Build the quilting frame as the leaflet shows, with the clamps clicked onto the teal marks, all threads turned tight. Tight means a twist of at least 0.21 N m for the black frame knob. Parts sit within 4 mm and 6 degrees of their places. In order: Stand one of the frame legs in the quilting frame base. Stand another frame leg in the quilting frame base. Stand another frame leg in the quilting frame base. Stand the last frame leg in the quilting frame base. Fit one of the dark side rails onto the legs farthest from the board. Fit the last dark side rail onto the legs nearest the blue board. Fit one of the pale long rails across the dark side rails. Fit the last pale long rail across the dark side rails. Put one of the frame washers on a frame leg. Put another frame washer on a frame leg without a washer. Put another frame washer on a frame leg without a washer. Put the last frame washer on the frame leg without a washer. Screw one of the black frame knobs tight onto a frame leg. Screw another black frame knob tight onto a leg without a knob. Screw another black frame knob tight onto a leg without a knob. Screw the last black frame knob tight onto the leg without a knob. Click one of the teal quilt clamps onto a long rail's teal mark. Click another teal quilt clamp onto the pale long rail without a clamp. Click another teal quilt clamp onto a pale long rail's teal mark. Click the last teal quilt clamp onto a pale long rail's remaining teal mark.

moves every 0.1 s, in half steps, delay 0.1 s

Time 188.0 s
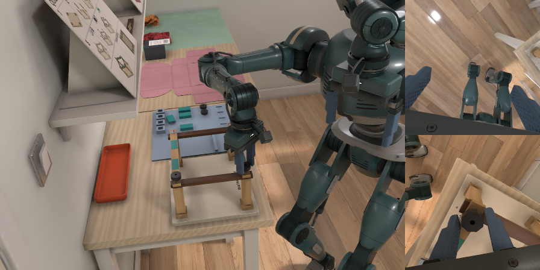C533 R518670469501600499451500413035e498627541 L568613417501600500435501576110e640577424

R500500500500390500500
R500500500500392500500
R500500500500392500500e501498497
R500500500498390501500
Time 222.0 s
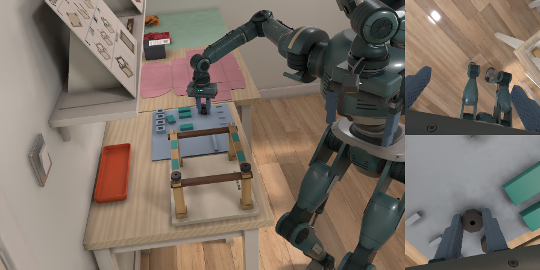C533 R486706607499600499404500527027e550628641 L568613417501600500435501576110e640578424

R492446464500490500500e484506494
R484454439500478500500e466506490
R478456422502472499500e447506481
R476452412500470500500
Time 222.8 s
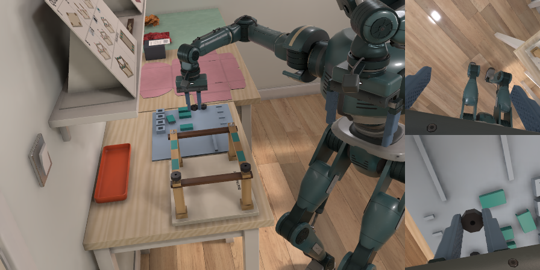C533 R478683577500600499400500493027e531630633 L568613417501600500435501576110e640577424

R476452407500470500500
R476452407498470501500
R476454407498470501500
R476454409500470500500
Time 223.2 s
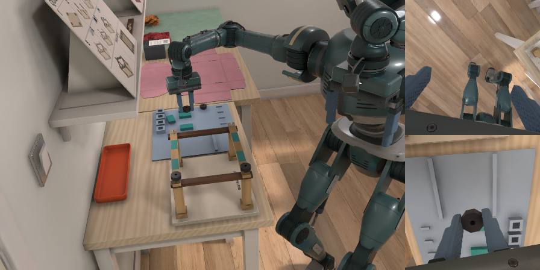C533 R472673556500600499405500469027e516630621 L568613417501600500435501576110e640577424

R478460417500468500500
R481470423500468500500e458486431
R477478416499472503500e460486426
R476484409499478503500e464486420
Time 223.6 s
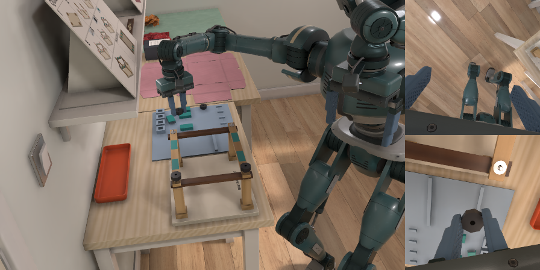C533 R467664535500600499416500446027e501627600 L568613417501600500435501576110e640577424

R481494423500482500500
R485498445500486500500
R491500473498492501500
R498502492
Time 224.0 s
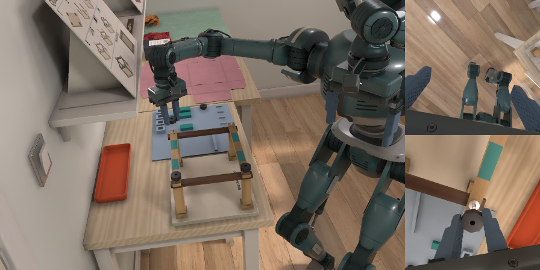C533 R464663523500600500422500437027e497626589 L568613417501600500435501576110e640578424

hold
hold
hold
R498504501
R498510501
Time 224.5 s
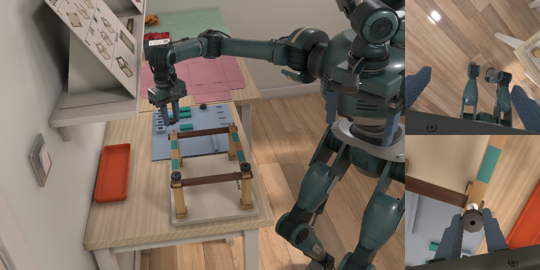C533 R464664522500600499422499437027e497626589 L568613417501600500435501576110e640578424

R500512500
R500510500
R500510500
R500512500
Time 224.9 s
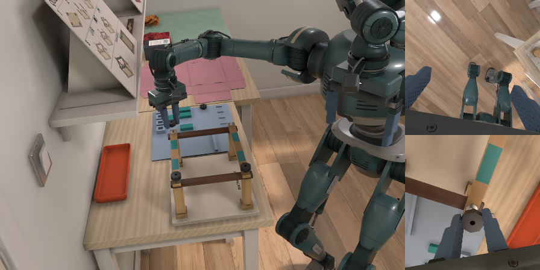C533 R464666522500600499422499437027e497627589 L568613417501600500435501576110e640578424

R500512500
R502512499
R502512499
R500510500
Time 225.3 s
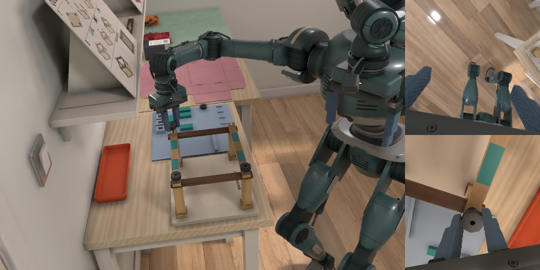C533 R464669522500600499422499437027e497627589 L568613417501600500435501576110e640578424

R500510500
R501510502
hold
R500500500
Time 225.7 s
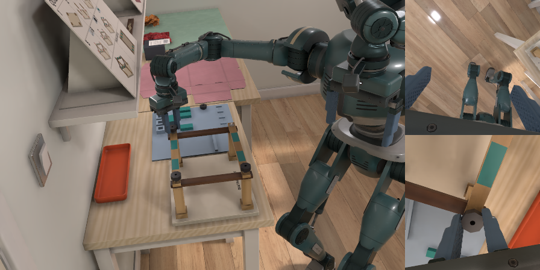C533 R464670522500600499422499437027e497628590 L568613417501600500435501576110e640578424

hold
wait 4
R500500500500510500500
R500500500500528500500
R500500500500562500500
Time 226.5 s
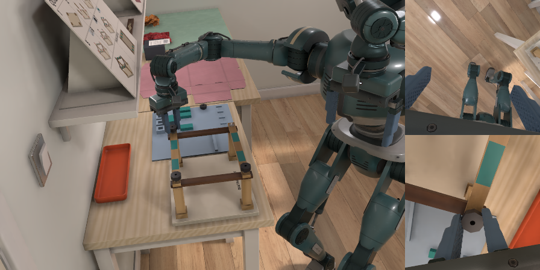C533 R464670522500600499419499442027e497628590 L568613417501600500435501576110e640578424

R500500500500594500500
R498500501500606500500
R497500499500608500500e499498498
R500500500500610500500
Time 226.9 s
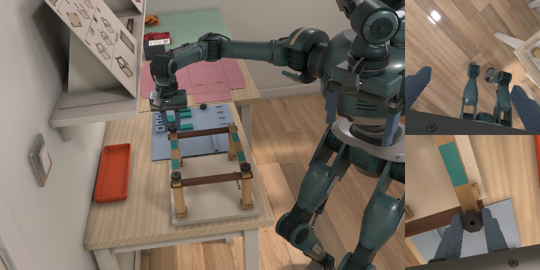C533 R464670522500600499400500507027e497629589 L568613417501600500435501576110e640578424

R500500500500610500500
R500500500500610500500e501498502
R500500500500610500500
R500500500500608500500
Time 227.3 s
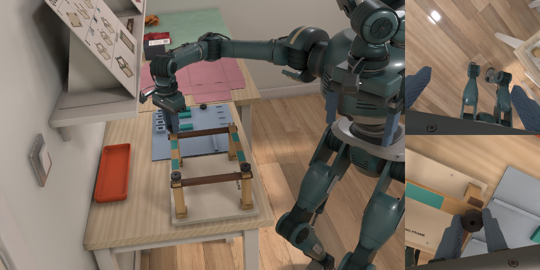C533 R464670522499600499439500579027e497628589 L568613417501600500435501576110e640578424

R500500500499608498500e500496500 Le500502500
R500500500500610500500
R500500500500610500500
R500500500500610500500
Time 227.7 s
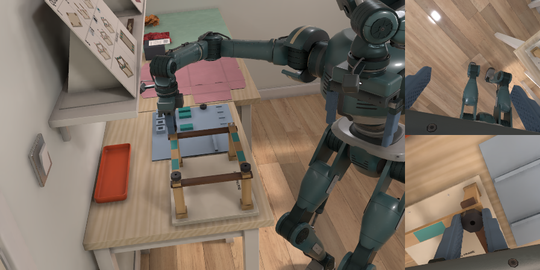C533 R464670522500600500528500596027e497628589 L568613417501600500435501576110e640578424

R500500500500610500500
R500500500498610501500e502496504
R500500500498608501500
R500500500498610501500
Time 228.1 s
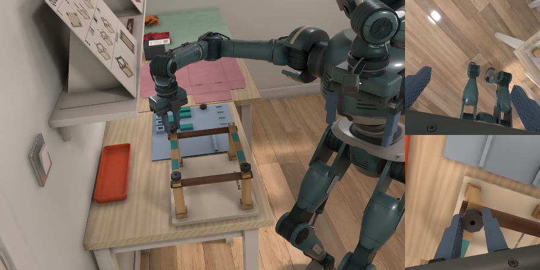C533 R464670523500600499590500544027e497628590 L568613417501600500435501576110e640578424

R500500500500604500500
R500500500500574500500e500498500
R500500500498542501500
R500500500498518501500
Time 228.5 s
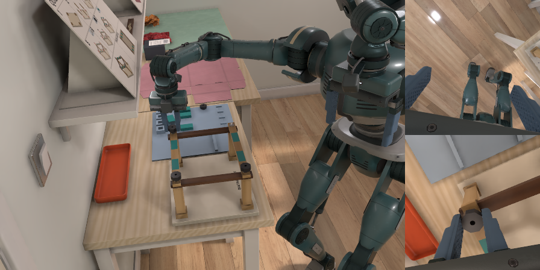C533 R464670523500600499599500488027e497628590 L568613417501600500435501576110e640578424

hold
hold
R499500498500500500510
R499500498500500500508
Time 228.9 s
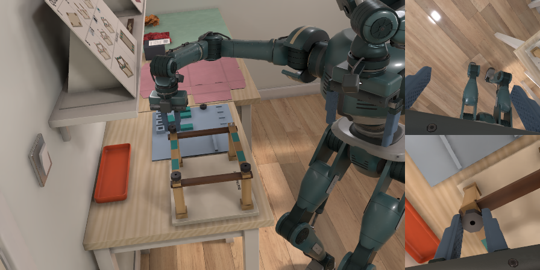C533 R464670523500600499599500485030e497628590 L568613417501600500435501576110e640578424

hold
hold
R500500500500496500500
R500502500500474500500
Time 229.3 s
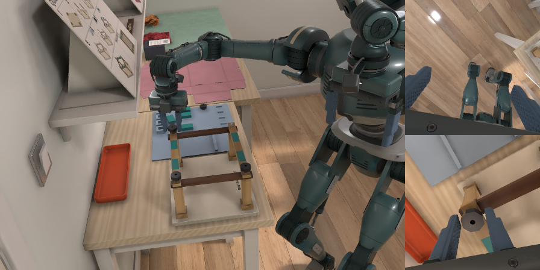C533 R464670522500600499599500487035e497628590 L568613417501600500435501576110e640578424

R500502500500448500500
R500500500500420500500
R500500500500400500500e501496502
R500500500500392500500 Le499504503
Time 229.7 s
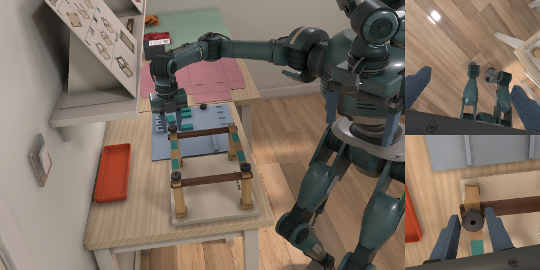C533 R464670522500600499595500533035e497629589 L568613417501600500435501576110e640578424

R501500502500390500500e501500502
R500500500500390500500
R500498500500392500500
R500500500500392500500e500500500
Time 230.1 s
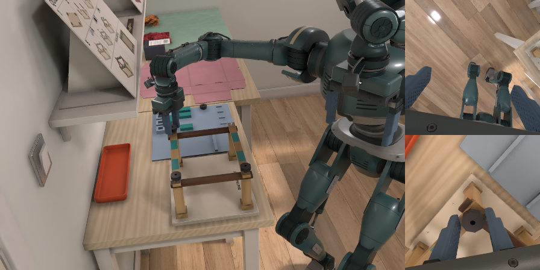C533 R464670522500600499539501592035e497628590 L568613417501600500435501576110e640578424

R500500500500390500500
R500502500500390500500
R500502500500390500500e500496500 Le500502500
R500500500500390500500
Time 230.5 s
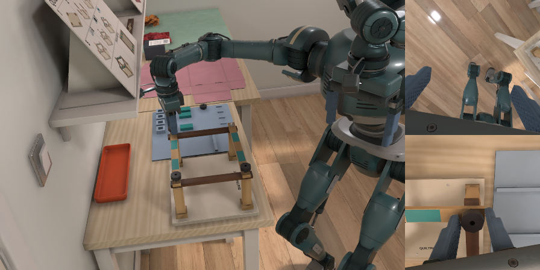C533 R464671522500600499448501586035e497628590 L568613417501600500435501576110e640578424

R500498500500392500500
R500500500500392500500
R500500500500390500500
R500500500500390500500e500498500
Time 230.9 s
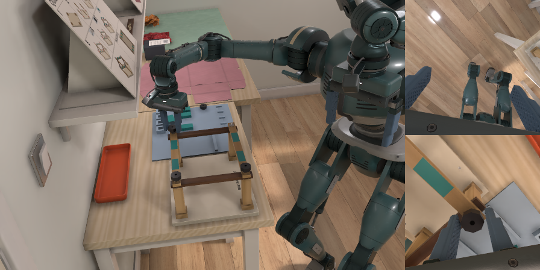C533 R464670523500600499404500530035e497629590 L568613417501600500435501576110e640578424

R500500500500390500500 Le499504503
R500500500500392500500e500498500
R500500500500390500500
R500498500498390501500
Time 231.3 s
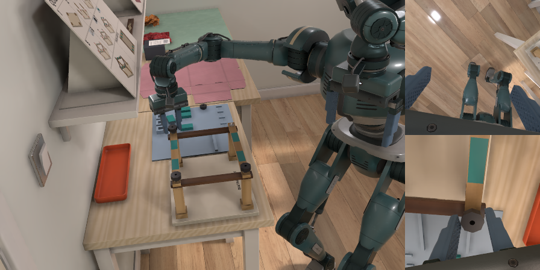C533 R464670522500600499420500440035e497628589 L568613417501600500435501576110e640577424

R500502500500392500500
R500500500500392500500e502496499
R500500500500390500500
R498498501498390501500
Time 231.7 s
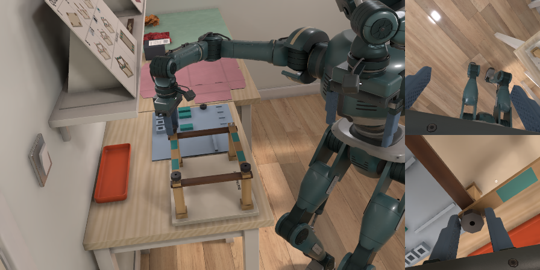C533 R464671523500600500481500402035e497628589 L568613417501600500435501576110e640578424

R500498500498394501500
R500500500500412500500
R500502500500434500500e500492500
R500502500500464500500
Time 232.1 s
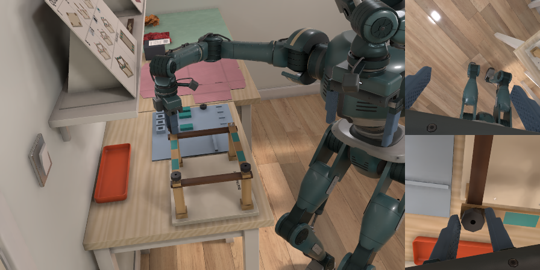C533 R464670523500600499551499414035e497629589 L568613417501600500435501576110e640579424

R500500500501488502500
R500500500
hold
R500500500500500500465
R500500500
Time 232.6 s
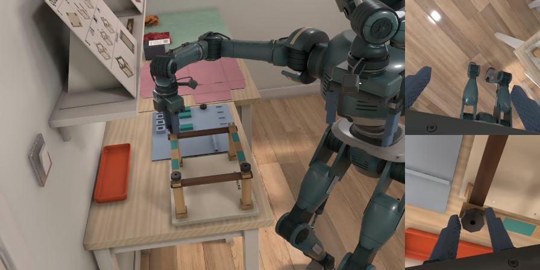C533 R464670523499600500560500420035e497628590 L568613417501600500435501576110e640578424

hold
hold
R500500500500506500500
R500500500500528500500
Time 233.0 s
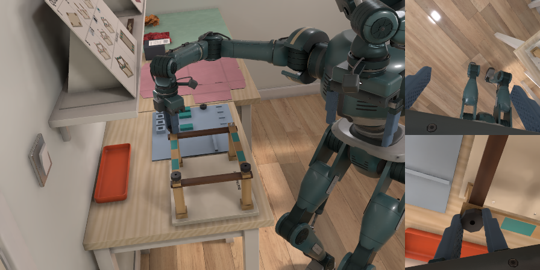C533 R464671523499600500560500420027e497628590 L568613417501600500435501576110e640578424

R500500500500552500500
R500500500500580500500
R500500500500600500500
R500500500500608500500
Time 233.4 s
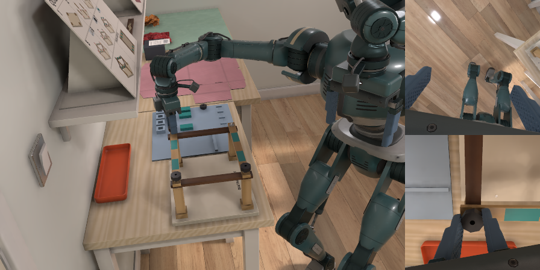C533 R464671523500600500515500401027e497629589 L568613417501600500435501576110e640578424

R500500500500610500500
R500500500500610500500e501496502
R500500500500608500500
R500500500500608500500
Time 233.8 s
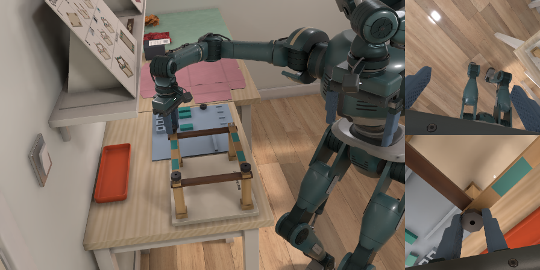C533 R464671523500600500445500416027e497629589 L568613417501600500435501576110e640578424

R500500500500610500500
R500500500500610500500e501498502
R500500500500604500500
R500500500501578502500
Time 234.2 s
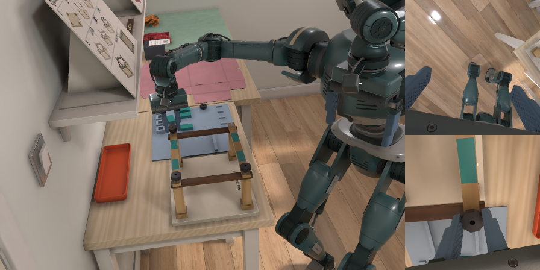C533 R464671523500600499401500484027e497629589 L568613417501600500435501576110e640578424

R500500500501552502500
R498500501500540500500
R498500501500536500500
R500500500501536502500
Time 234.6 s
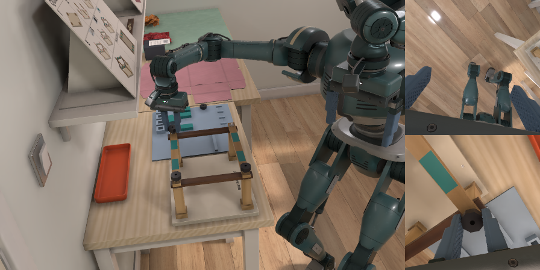C533 R464671523500600499405501531027e497629589 L568613417501600500435501576110e640578424

R500500500501540502500e501494502
R498500501500566500500
R498500501500594500500
R500500500501606502500
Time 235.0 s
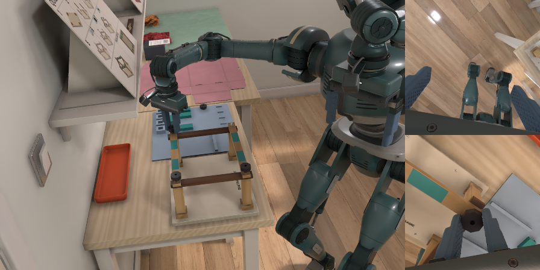C533 R464671523500600499423501564027e497628590 L568613417501600500435501576110e640577424

R500500500501610502500e500494500 Le500502500
R498500501500610500500
R498500501500610500500
R498500501500610500500
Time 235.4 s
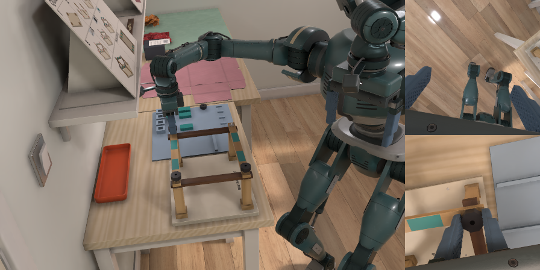C533 R464671522500600499505501600027e497628590 L568613417501600500435501576110e640578424

R500500500502610499500
R500500500502610499500e500494500 Le500502500
R500500500501608502500
R501500502500608500500
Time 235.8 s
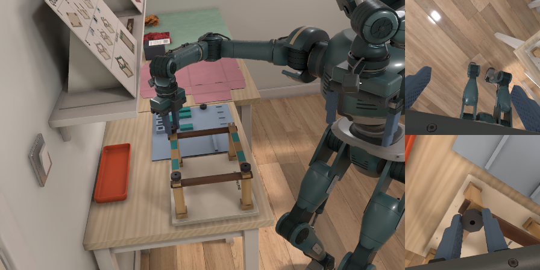C533 R464671522500600499571501571027e497628590 L568613417501600500435501576110e640578424

R500500500500606500500
R500500500502590499500
R500500500502568499500e502492499
R500500500500538500500 Le499502503
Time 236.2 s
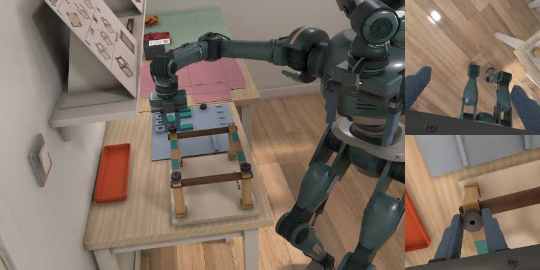C533 R464671522500600499600500502027e497629590 L568613417501600500435501576110e640578424

Re501500502
hold
hold
R500500500500500500510
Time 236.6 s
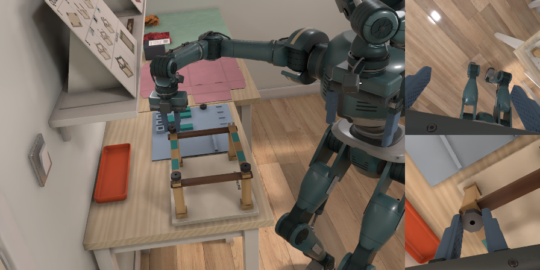C533 R464671523500600499599500485027e497628590 L568613417501600500435501576110e640579424

R500500500500500500508
hold
hold
R500500500500496500500
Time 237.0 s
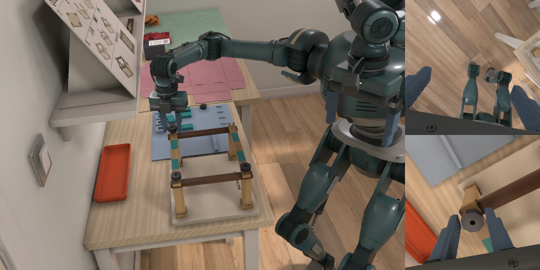C533 R464671523500600499599500485035e497628590 L568613417501600500435501576110e640579424

R500500500500474500500
R500500500500446500500
R500500500500420500500
R500500500500400500500
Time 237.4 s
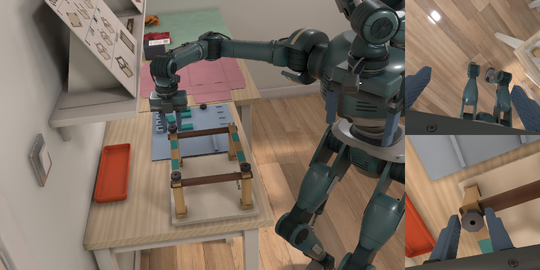C533 R464671523500600499600500506035e497628590 L568613417501600500435501576110e640579424

R500500500500392500500
R500500500500390500500e500494500
R500500500500390500500
R500500500500392500500
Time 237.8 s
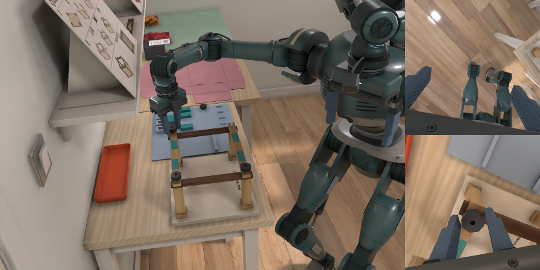C533 R464671523500600499566501575035e497628590 L568613417501600500435501576110e640578424

R500502500500392500500
R500500500500390500500
R501500502500390500500e500496500
R500500500500390500500
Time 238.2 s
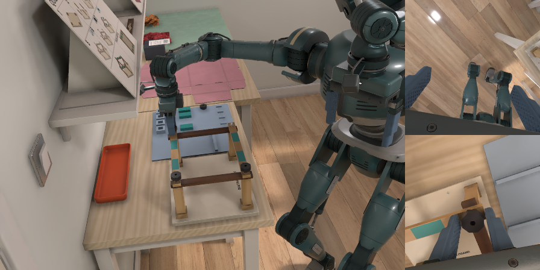C533 R464671523500600499478501597035e497628590 L568613417501600500435501576110e640578424

R500500500500390500500
R500500500500392500500
R500500500500392500500
R500500500501390502500e501498502
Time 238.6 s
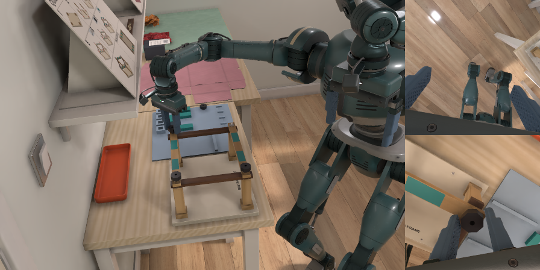C533 R464671523500600499418501558035e497629590 L568613417501600500435501576110e640578424

R500500500501390502500
R500500500500392500500
R500500500500392500500
R500500500500390500500e501498502
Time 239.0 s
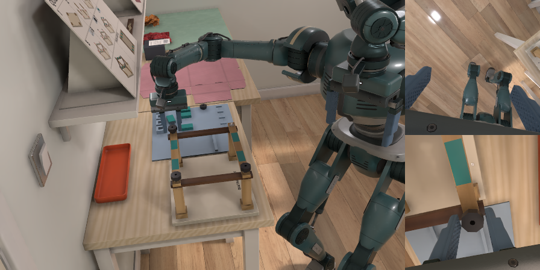C533 R464671523500600499405500468035e497629590 L568613417501600500435501576110e640578424

R500500500500390500500
R500500500500392500500
R500500500500392500500
R500500500500390500500e500494500 Le500502500
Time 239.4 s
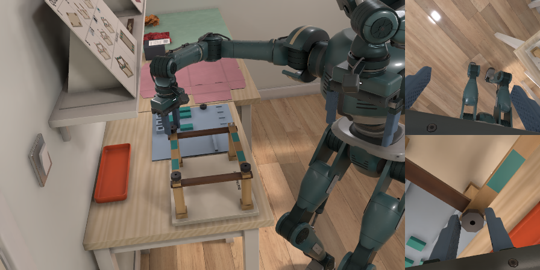C533 R464671523500600499460499408035e497629589 L568613417501600500435501576110e640577424

R500500500500390500500
R500498500500394500500
R500500500500412500500
R500502500500432500500
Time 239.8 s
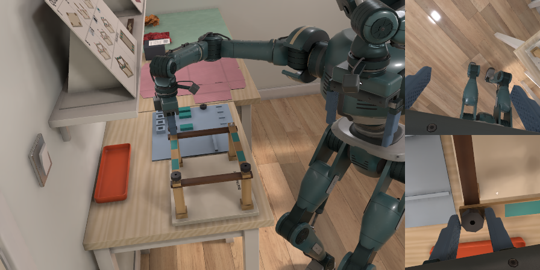C533 R464671523500600500539500408035e497629589 L568613417501600500435501576110e640578424

R500500500500462500500
hold
hold
R500500500498500501465
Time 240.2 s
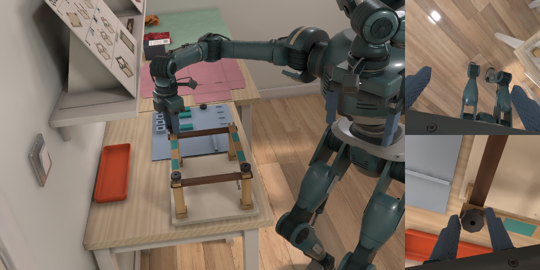C533 R464671523500600500559500420035e497629589 L568613417501600500435501576110e640578424

hold
hold
hold
R500500500500506500500
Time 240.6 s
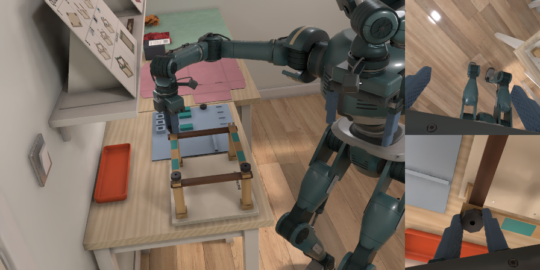C533 R464671523500600499560499420027e497629590 L568613417501600500435501576110e640578424

R500500500500528500500
R500500500500552500500
R500500500502580499500e501492497
R500500500500600500500
